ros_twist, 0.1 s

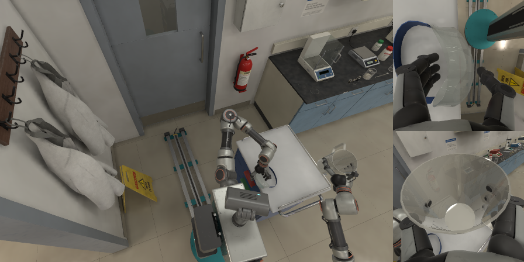R 613 134 1346, 48 85 -23, 86 -50 -7, 108, tips 0 -65 145, 23 61 147, 0 60 147, -23 58 147. L 330 263 963, -6 -25 -97, -100 -2 7, 74, tips 0 47 145, 23 -45 147, 0 -45 147, -23 -45 146. Base. Camera -193 -134 2361, 11 52 -85, 98 -21 0

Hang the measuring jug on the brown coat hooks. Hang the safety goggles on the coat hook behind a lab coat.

right_twist: {linear: {x: 0.000, y: 0.000, z: 0.000}, angular: {x: 0.00, y: 0.00, z: 0.00}}
right_gripper: {position: 0.093}
right_thumb: {thumb_x: 0.000, thumb_y: 0.000, thumb_z: 0.000}
right_index: {index_x: 0.000, index_y: 0.000, index_z: 0.000}
right_middle: {middle_x: 0.000, middle_y: 0.000, middle_z: 0.000}
right_ring: {ring_x: 0.000, ring_y: 0.000, ring_z: 0.000}
left_twist: {linear: {x: 0.000, y: 0.000, z: 0.000}, angular: {x: 0.00, y: 0.00, z: 0.00}}
left_gripper: {position: 0.065}
left_thumb: {thumb_x: 0.000, thumb_y: 0.000, thumb_z: 0.000}
left_index: {index_x: 0.000, index_y: 0.000, index_z: 0.000}
left_middle: {middle_x: 0.000, middle_y: 0.000, middle_z: 0.000}
left_ring: {ring_x: 0.000, ring_y: 0.000, ring_z: 0.000}
cmd_vel: {linear: {x: 0.000, y: 0.000}, angular: {z: 0.00}}
